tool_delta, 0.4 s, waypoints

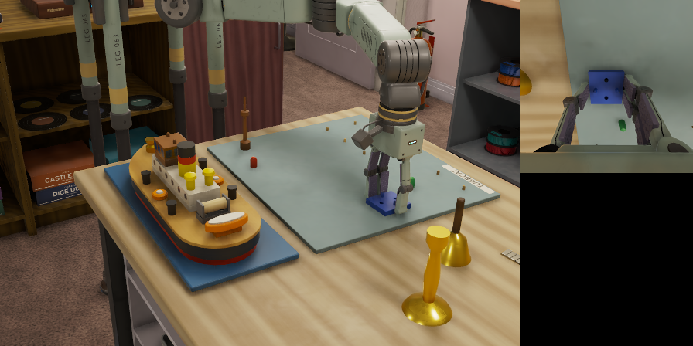R 228 558 997, 0 100 0, -50 0 87, 54. Base. Camera 587, 0 46 89, 100 0 0

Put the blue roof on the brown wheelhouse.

R509507471500500505489 B500500500
